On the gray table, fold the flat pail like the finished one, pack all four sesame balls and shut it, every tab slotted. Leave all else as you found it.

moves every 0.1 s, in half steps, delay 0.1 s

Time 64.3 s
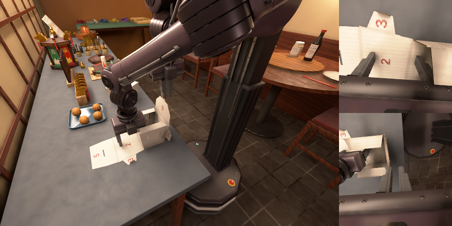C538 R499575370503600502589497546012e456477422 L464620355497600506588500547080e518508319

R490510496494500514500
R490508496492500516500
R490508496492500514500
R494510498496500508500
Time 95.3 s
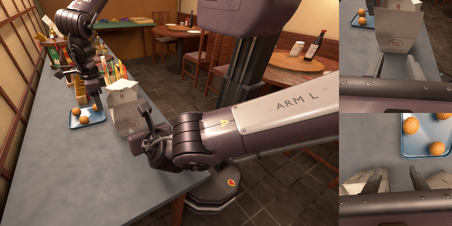C538 R428594381499600502452497587056e451486440 L478588340457547578588500548046e572508283

R456524568
R454522568498500500500
R456522570
R460522566498500498500
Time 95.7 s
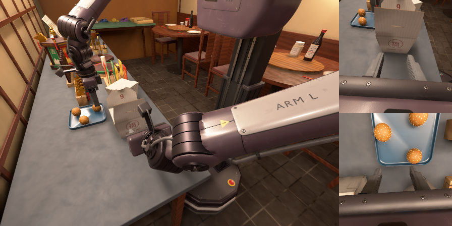C538 R418600396499600501452499587056e450487448 L478588340457547578588500548046e572508283

R478514540
R494502514
hold
hold
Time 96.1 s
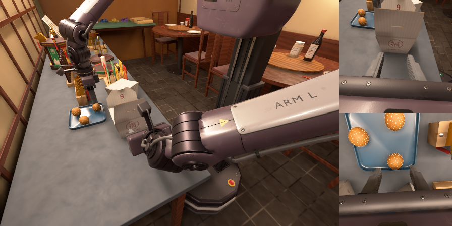C538 R412603405501600500451500587056e451489452 L478588340457547577588500548046e572508283

hold
hold
R502524502
R502546502
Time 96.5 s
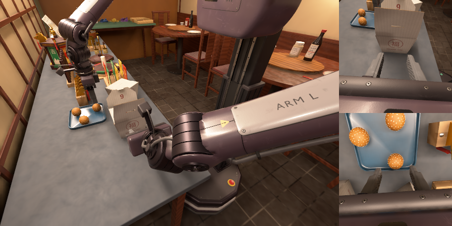C538 R412603405500600500452500587056e451489452 L478588340457547578588500548046e572508283

R504546502
R502536500
R502532500
R502528502
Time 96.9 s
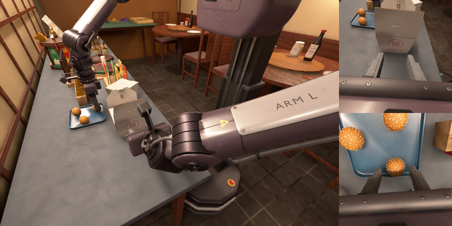C538 R412612405500600500452500587056e452495448 L478588340457547577588500548046e572508283

R502516502
R502504502
hold
R502498502500500502497
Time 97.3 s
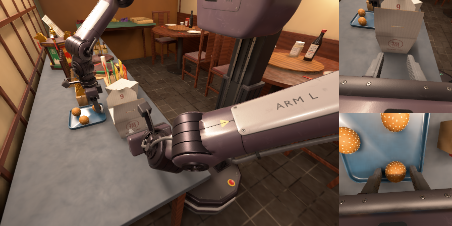C538 R412616405500600500451500587056e452498446 L478588340457547578588500548046e572508283

hold
hold
hold
R502498502500500500497
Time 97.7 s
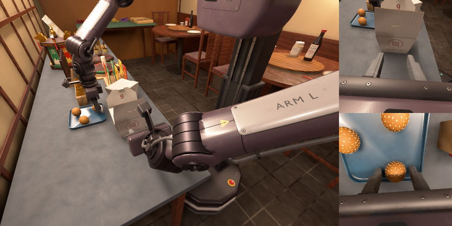C538 R412616405499600500451499587053e452498447 L478588340457547578588500548046e572508283

hold
R504498502500500500497
hold
R502498500500500500497
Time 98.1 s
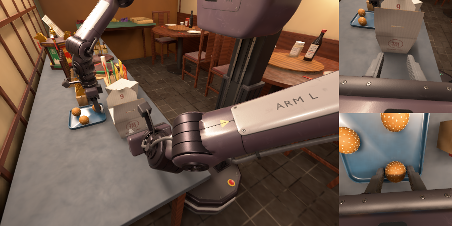C538 R412616405500600501451499587047e452498447 L478588340457547578588500548046e572508283

hold
R502498502500500500497
hold
R502498502500500500497
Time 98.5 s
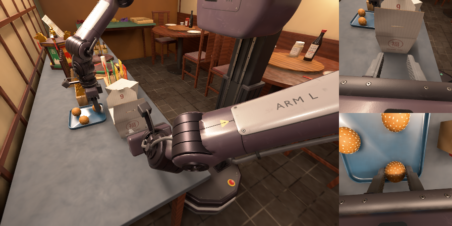C538 R412616405500600501451499587041e452498446 L478588340457547578588500548046e572508283

hold
R502498502500500500497
hold
R502498502500500500497
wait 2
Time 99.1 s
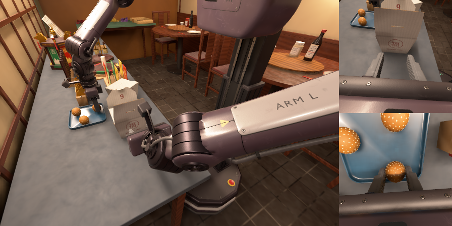C538 R412616405500600501452499587039e452498446 L478588340457547578588500548046e572508283

R504468500500500500497
R506440498
R512432484
R528438466 L502498502
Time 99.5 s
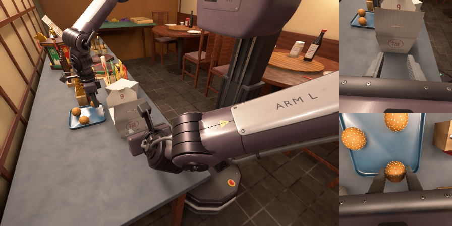C538 R412608404500600501452499587038e451494449 L478588340457547578588500548046e572508283

R540450442
R550462428502500502500e500482458
R556466420e502482446
R558466420502500500500e504492442
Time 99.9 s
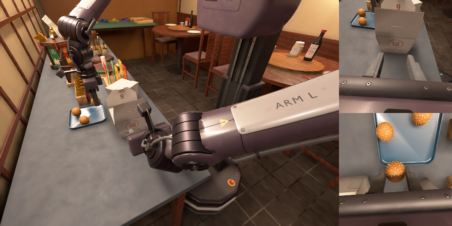C538 R421598391499600501451498587038e451488447 L477588340457547578588500548046e571508283

R558466420502500500500e508496440
R558468424502500500500e512494440
R564470432502500502500
R572474446
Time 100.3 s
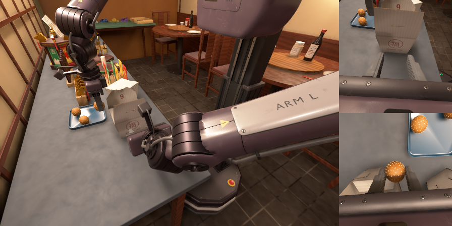C538 R434591373499600503452497587038e452485435 L478588340457547578588500548046e571508283

R576482478502500500500
R578492512502500500500
R580500532
R572502538502500500500
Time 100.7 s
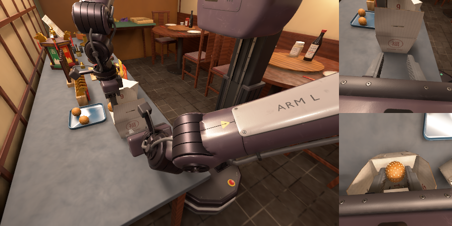C538 R451588370498600504452495587038e453484432 L478588339457547578588500548046e572508283

R544500526
R516500510500500500500
hold
hold
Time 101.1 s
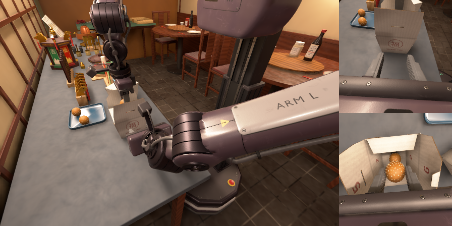C538 R459589374497600505452494587038e452485435 L478588340457547578588500548046e571508283

hold
hold
R502520502
R502544502
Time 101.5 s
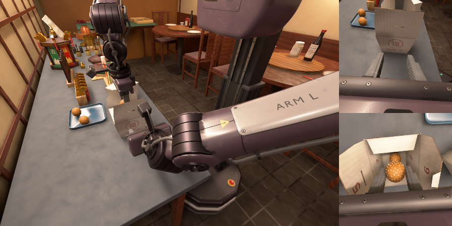C538 R459589374497600505452494587038e452485435 L478588340457547578588500548046e571508283

R500556502
R498556502e508528482
R496552504
R494544502
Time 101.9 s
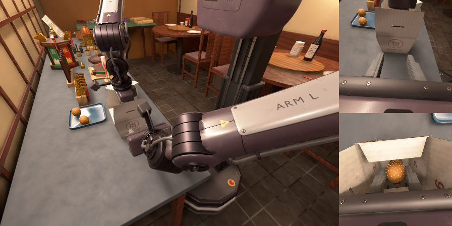C538 R459602374498600505451494587038e453491432 L478588340457547578588500548046e571508283

R494536502
R492532500
R492530500
R492528500500502500512
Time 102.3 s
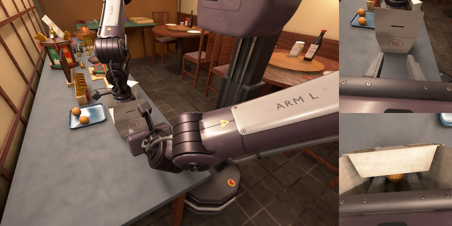C538 R457610373497600505452494587038e455496430 L478588340457547578588500548046e571508283

R496518500
hold
hold
hold
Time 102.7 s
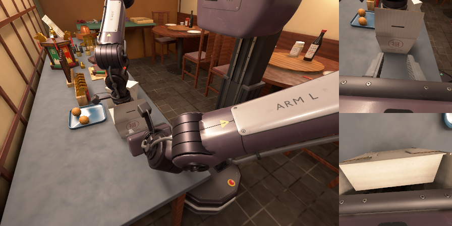C538 R456613373498600505452494588050e456499428 L478588340457547578588500548046e571508283

hold
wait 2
R504456502
R506416500
R504402498
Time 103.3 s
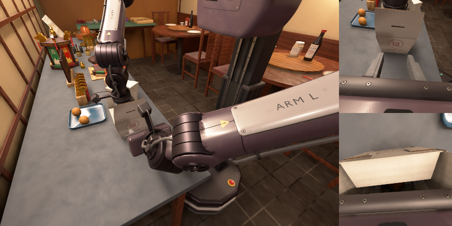C538 R456610373498600505452494588051e455497430 L478588339457547578588500548046e571508283

R496408496500500500505
R466430482498500502500e498456494
R438456470496500504500
R420482472494498504500
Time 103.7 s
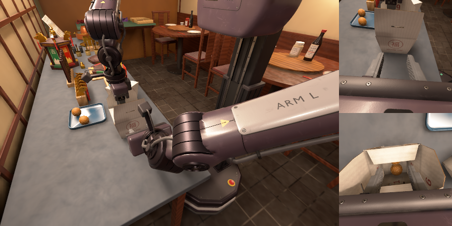C538 R453591371497600504452495588051e453486432 L478587340457547578588500548046e571507283

R414502484494498504500
R420516506494500506500
R430524526494500506500
R434528538494500506500
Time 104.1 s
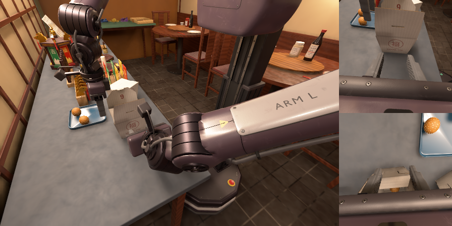C538 R435590367493600500452497588056e453485431 L478588339457547578588500548046e571507283

R436528540494500506500
R440530540494500506500
R438530540494500506500
R438530540496500506500
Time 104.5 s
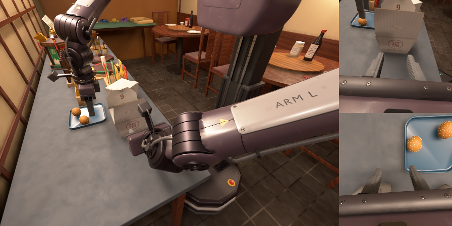C538 R421597374489599496452498588056e452488436 L478588340457547577588500548046e571507283

R444526538496500504500
R466514524
R490504510498500502500
hold
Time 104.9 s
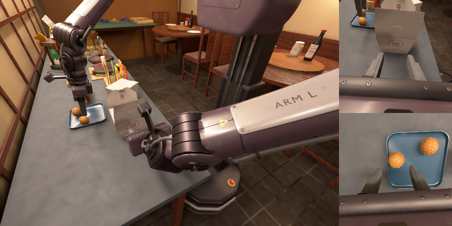C538 R409603382487599493452500588056e452492439 L478588340457547577588500548046e571507283

hold
hold
R498522500 Le498508498
R492544498
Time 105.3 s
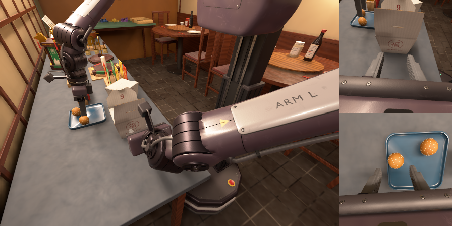C538 R409603381486599493452500588056e452492439 L478588340457547578588500548046e571507283

R494546498
R496534496
R498532500
R498528502
